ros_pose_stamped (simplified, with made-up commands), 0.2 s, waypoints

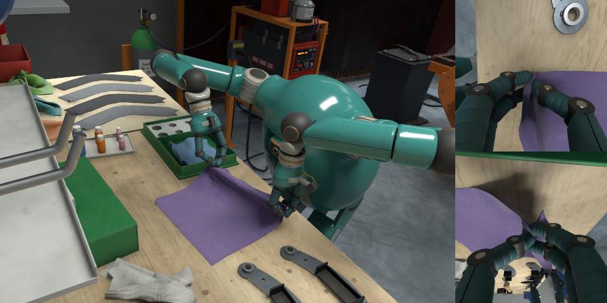R 413 -20 77, -1 48 -88, -100 0 1, 0, tips 0 -3 142, 12 6 145, -12 3 144. L 379 222 53, 0 1 -100, 100 0 0, 0, tips 0 4 143, 12 -7 145, -12 -6 146. Base. Camera 978 697 654, -56 -66 -51, -79 61 7
right_pose: {position: {x: 0.4128, y: -0.0200, z: 0.0767}, orientation: {x: -0.685, y: 0.686, z: 0.177, w: 0.170}}
right_gripper: {position: 0.0000}
right_thumb: {thumb_x: 0.0000, thumb_y: -0.0034, thumb_z: 0.1423}
right_index: {index_x: 0.0115, index_y: 0.0058, index_z: 0.1450}
right_middle: {middle_x: -0.0115, middle_y: 0.0030, middle_z: 0.1438}
left_pose: {position: {x: 0.3786, y: 0.2217, z: 0.0531}, orientation: {x: -0.708, y: -0.707, z: -0.002, w: 0.005}}
left_gripper: {position: 0.0000}
left_thumb: {thumb_x: 0.0000, thumb_y: 0.0043, thumb_z: 0.1433}
left_index: {index_x: 0.0115, index_y: -0.0071, index_z: 0.1450}
left_middle: {middle_x: -0.0115, middle_y: -0.0064, middle_z: 0.1457}
base: {forward: 0.0000, left: 0.0000, turn_left: 0.000}

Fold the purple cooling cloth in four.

right_pose: {position: {x: 0.4128, y: -0.0202, z: 0.0719}, orientation: {x: -0.687, y: 0.688, z: 0.169, w: 0.163}}
right_thumb: {thumb_x: 0.0000, thumb_y: 0.0013, thumb_z: 0.1402}
right_index: {index_x: 0.0115, index_y: -0.0007, index_z: 0.1420}
right_middle: {middle_x: -0.0115, middle_y: -0.0006, middle_z: 0.1421}
left_pose: {position: {x: 0.3786, y: 0.2217, z: 0.0514}, orientation: {x: -0.708, y: -0.707, z: -0.002, w: 0.005}}
left_gripper: {position: 0.0001}
left_thumb: {thumb_x: 0.0000, thumb_y: -0.0031, thumb_z: 0.1399}
left_index: {index_x: 0.0115, index_y: -0.0005, index_z: 0.1422}
left_middle: {middle_x: -0.0115, middle_y: 0.0011, middle_z: 0.1423}
